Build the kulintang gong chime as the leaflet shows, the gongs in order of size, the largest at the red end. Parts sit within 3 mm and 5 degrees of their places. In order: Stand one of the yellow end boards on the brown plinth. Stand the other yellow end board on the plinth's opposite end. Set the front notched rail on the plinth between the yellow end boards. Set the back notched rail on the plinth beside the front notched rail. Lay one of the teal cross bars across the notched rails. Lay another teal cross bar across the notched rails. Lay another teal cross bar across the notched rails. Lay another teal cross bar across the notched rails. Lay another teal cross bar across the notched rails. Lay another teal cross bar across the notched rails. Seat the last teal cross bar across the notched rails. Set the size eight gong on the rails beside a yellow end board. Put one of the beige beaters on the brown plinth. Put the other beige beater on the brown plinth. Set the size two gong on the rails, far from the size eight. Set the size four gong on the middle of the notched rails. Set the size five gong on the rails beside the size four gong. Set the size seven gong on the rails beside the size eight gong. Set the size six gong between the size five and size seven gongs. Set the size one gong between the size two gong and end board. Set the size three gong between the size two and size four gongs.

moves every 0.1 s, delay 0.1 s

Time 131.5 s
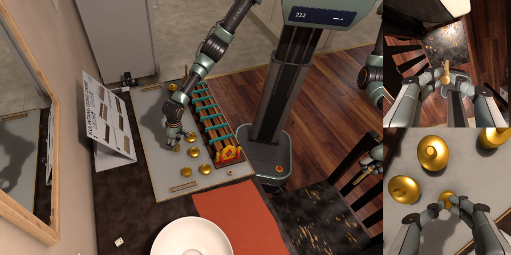C551 R481750431500600500446500416007t500487646i512511647m488512647e524657489 L663708370500600500400500504006t500512645i512488646m488489646e680664447

Rt500502499i500498500m500499500
R501498500t500497501i500501501m500502501
R500498500t500495501i500502501m500503501
Rt500495500i500504500m500505500
Rt500495500i500505500m500505500
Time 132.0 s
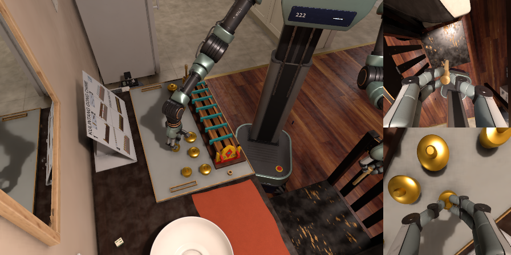C551 R481750431500600500446500416009t500486646i512512647m488513647e524657489 L663708370500600500400500504006t500512645i512488646m488489646e680664447

R501497501t500494500i500507500m500505500
R501493501t500496500i500505500
R501488501t500498499i500503500
R501477501
R504467501500499500500
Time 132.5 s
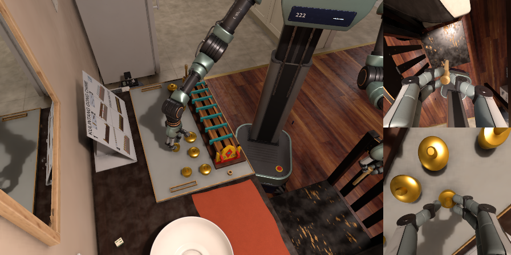C551 R481748431500600500446500416022t500480646i512519647m488519647e524657490 L663708370500600500400500504006t500512645i512488646m488489646e680664447

R512463501500494499500
R523466501499489499500
R539476501499482498500
R551488501499477498500
R557496500498474497500
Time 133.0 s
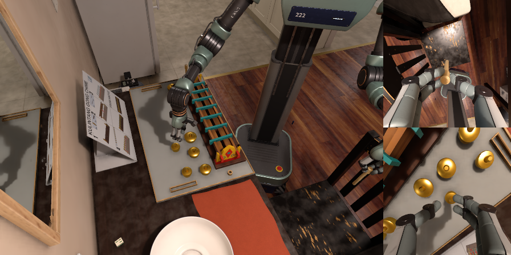C551 R490732431501600499460499408022t500480645i512519647m488519647e523660503 L663708370500600500400500504006t500512645i512488646m488489646e680664447

R557499500498473497500
R559500500498472497500
R556499500499474497500
R550499500500477497500
R542499500500480497500
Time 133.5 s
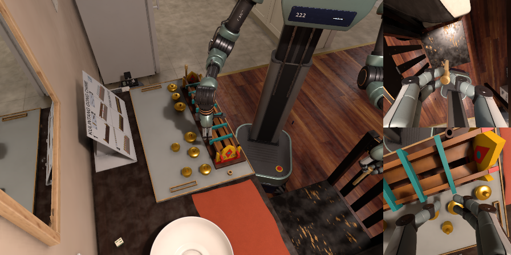C551 R520731430506600497507497400022t500480645i512519647m488519647e537668509 L663708370500600500400500504006t500512645i512488646m488489646e680664447

R529500500500486498500
R518499500500492499500
R508499501500496499500
hold
R500499501
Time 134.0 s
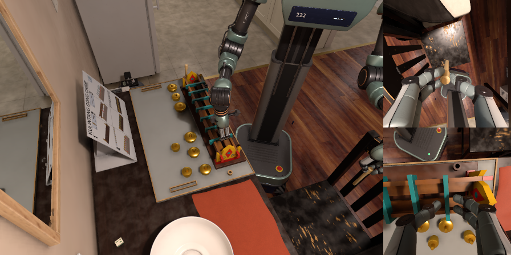C551 R534731430510600499530496405022t500480645i512519647m488519647e546671508 L663708370500600500400500504006t500512645i512488646m488489646e680664447

hold
hold
hold
R500503501499501500500
R500507501498501499500
R500511501
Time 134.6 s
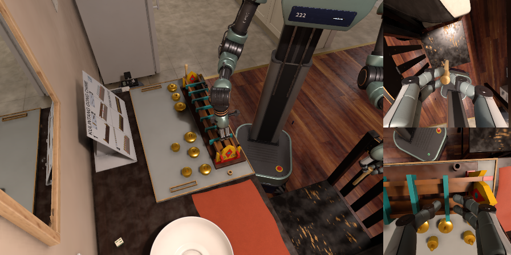C551 R534732430510599498529495405022t500480645i512519647m488519647e546671508 L663708370500600500400500504006t500512645i512488646m488489646e680664447

R500512501t500504500i500495500m500495500
R500511500t500505500i500494500m500494500
R501508500
Rt500505500i500494499m500494499
R501500501t500505500i500494499m500494499
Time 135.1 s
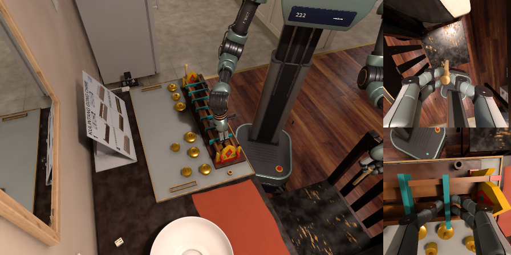C551 R534737430511599498529494405012t500484645i512514647m488514647e547671508 L663708370500600500400500504006t500512645i512488646m488489646e680664447

Ri500495500m500494500
Rt500501500i500501500m500499500
Rt500506497i500497498m500496498
Rt500511495i500492496m500492496
Rt500515493i500488495m500488494
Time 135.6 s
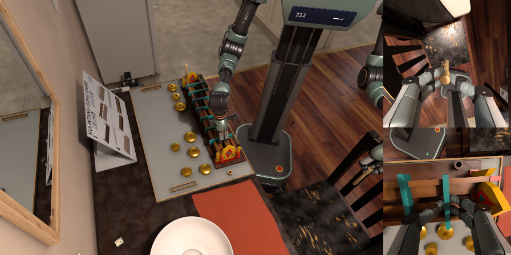C551 R534737430511599498529494405007t500487645i512511646m488511647e547671508 L663708370500600500400500504006t500512645i512488646m488489646e680664447

R501498501499500502500
R502496501499500503500
R503495502498500504500
R504495502498500506500
R504497502499500505500
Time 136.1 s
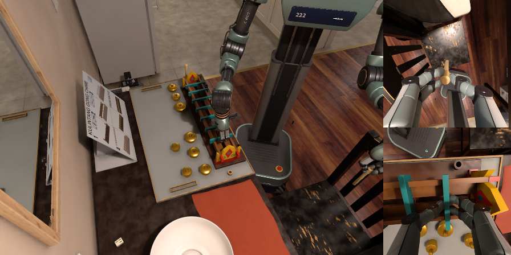C551 R534736430506600495530494405005t500488645i512510646m488510646e549672510 L663708370500600500400500504006t500512645i512488646m488489646e680664447

R503497501499500503500
hold
R500499501
hold
hold
R501500501
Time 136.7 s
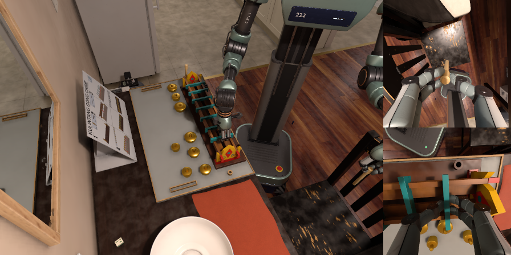C551 R535736430502600494530494405005t500488645i512510646m488510646e552673511 L663708370500600500400500504006t500512645i512488646m488489646e680664447

R501501501
R501503501500499500500
R500504501
R500504501
R500503501
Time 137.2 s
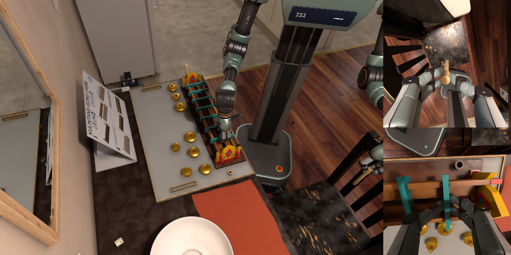C551 R535737430502600495531494405005t500488645i512510646m488510646e552673511 L663708370500600500400500504006t500512645i512488646m488489646e680664447

R501502501
R501501501
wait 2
Rt500510496i500492497m500492497
R500498501t500504499i500497499m500497499
Rt500499500i500501500m500501500
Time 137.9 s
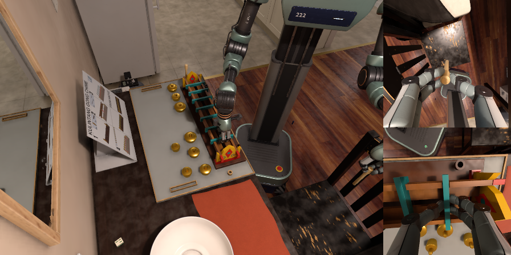C551 R535739430502600495531494405005t500488645i512510646m488510646e552673511 L663708370500600500400500504006t500512645i512488646m488489646e680664447

Rt500498500i500502500m500502500
Rt500497500i500503500m500503500
Rt500496500i500504500m500504500
R500495501t500495500i500506500m500506500
R500490501
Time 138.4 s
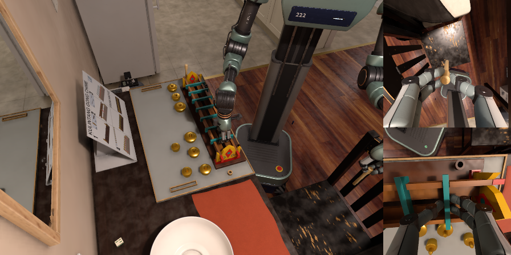C551 R535738430502600495531494405012t500484645i512513646m488513646e552673511 L663708370500600500400500504006t500512645i512488646m488489646e680664447

R500485501
R499483501500501500500m500502500
R493488501501503500500
R484494501501506500500
R467499501501512500500
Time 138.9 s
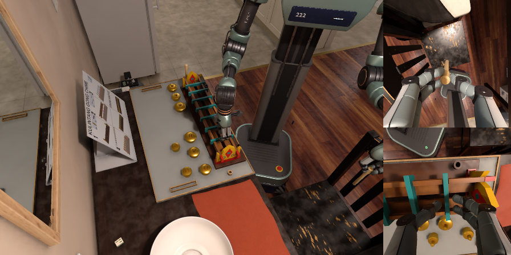C551 R534732431502600495529494404020t500481645i512518646m488518647e550672511 L664708370500600500400500504006t500512645i512488646m488489646e680664447

R452500501501518500500
R442499501501522500500
R438500501502523500500
R437504501502523500500
R440509501501522500500
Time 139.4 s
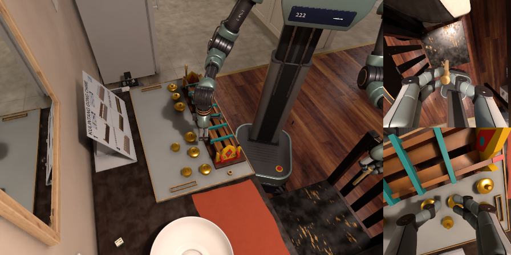C551 R509732431501600497497497400021t500481645i512518646m488518647e532666508 L663708370500600500400500504006t500512645i512488646m488489646e680664447

R447517501501520501500
R456522501501517501500
R469519501501512500500
R480513501501508500500
R492506501
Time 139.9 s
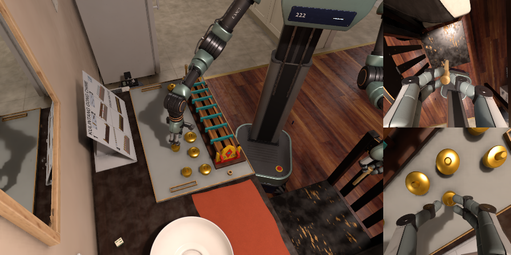C551 R483741431501600500464500407021t500481645i512518646m488518647e523658495 L663708370500600500400500504006t500512645i512488646m488489646e680664447

hold
R501498501499500501500
hold
R501499501
hold
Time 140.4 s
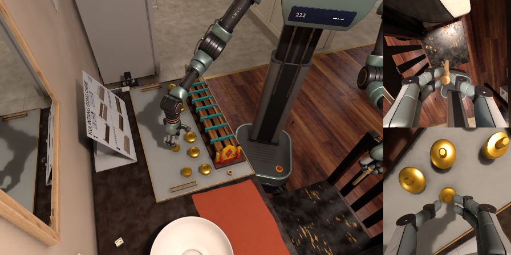C551 R480743431501600500461500408021t500481645i512518646m488518647e522657493 L663708370500600500400500504006t500512645i512488646m488489646e680664447

R502502501
R502506500500500501500
R502509500
R501511500t500503500i500498500m500497500
R501510501t500505500i500496500m500495500
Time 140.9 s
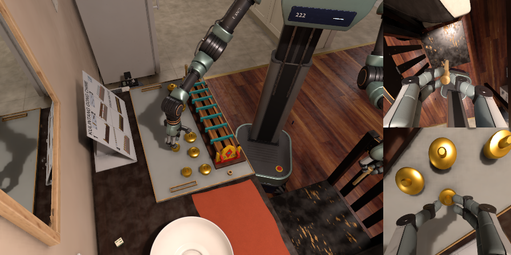C551 R481746431500600500461500408021t500481645i512518646m488518647e523657491 L663708370500600500400500504006t500512645i512488646m488489646e680664447

R501508501500499501500
R501504501t500505500i500496500m500495500
Rt500505500i500496500m500495500
Rt500505500i500496500m500495500
Rt500499500i500496500m500495500
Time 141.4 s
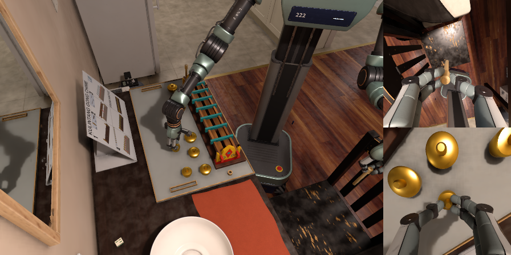C551 R481750431499600500462500407010t500486646i512514646m488513647e524657489 L663708370500600500400500504006t500512645i512488646m488489646e680664447

Ri500496500m500499499
Rt500506498i500498499m500496498
Rt500512495i500496498m500494497
R501495501t500517493i500493496m500491496
R501489501t500515494
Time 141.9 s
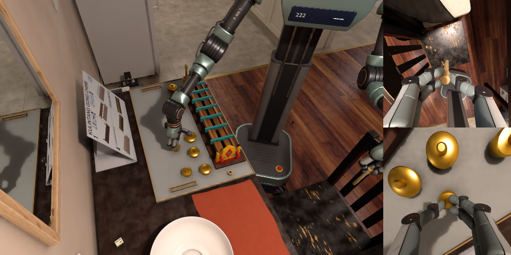C551 R481750431499600500462500407006t500488645i512511646m488511646e524657489 L663708370500600500400500504006t500512645i512488646m488489646e680664447

R500478501t500512494i500491496m500490496
R501470501t500511495i500490496
R501471501
R501478501
R501488501
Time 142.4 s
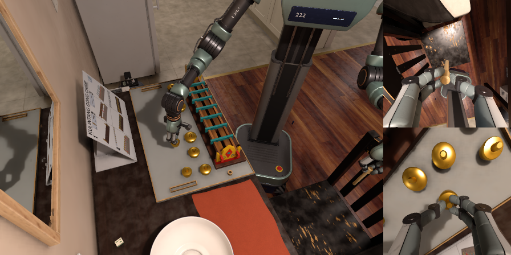C551 R480738431499600500462499407004t500490645i512512646m488510646e522658496 L663708370500600500400500504006t500512645i512488646m488489646e680664447

hold
R501498500
hold
hold
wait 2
R502498501
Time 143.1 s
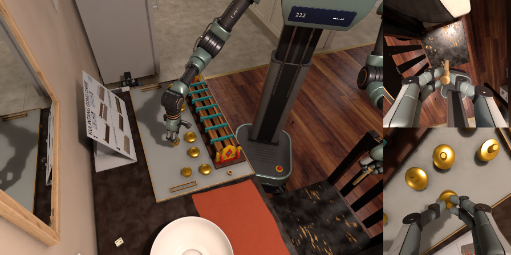C551 R480737431499600500462500407004t500490645i512512646m488510646e521657497 L663708370500600500400500504006t500512645i512488646m488489646e680664447

hold
hold
hold
B499500498
B497499491
B494499480
